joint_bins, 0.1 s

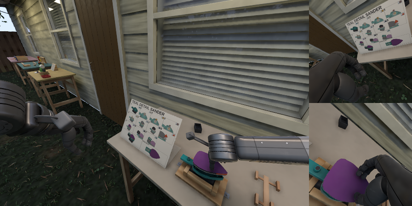R joints 107 51 -115 124 55 -89 116, 440 -254 145, 2 -1 -100, 78 -63 2, 35, tips 8 22 123, 23 73 126, 7 72 125, -10 40 66, -21 39 59. L joints 115 68 -82 133 86 -85 56, 369 221 324, 1 0 -100, -98 18 -1, 19, tips 15 -30 124, 24 -63 125, 7 -64 125, -10 -41 66, -21 -39 60. Torso joints 294. Base. Camera 100 -1 614, 89 -1 -46, -1 -100 0

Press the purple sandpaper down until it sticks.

127 123 130 124 129 128 129 98 129 128 128 128 128 128 128 128 128 128 128 128 128 128 128 128 128 128 128 128 128 128 51 128 128 128 128 128 128 128 128 128 128 128 128 128 128 128 128 128 128 128
